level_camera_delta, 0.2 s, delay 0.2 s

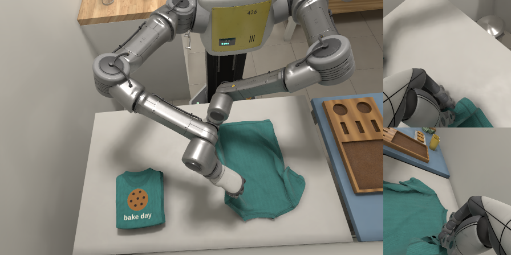R 71 810 172, 0 100 0, 87 0 -50, 0, tips 20 55 130, 25 62 136, 6 58 134, -11 55 132. L 29 906 423, 42 91 4, 90 -42 8, 0, tips 19 -49 131, 25 -61 136, 6 -57 134, -11 -55 132. Base. Camera 938, -7 89 44, 100 8 0

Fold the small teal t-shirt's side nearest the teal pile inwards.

R507498499500505500500t504530480i496474487m500489494r500500500 L505488505499500515500t504467480i495528487m500511495r500502499
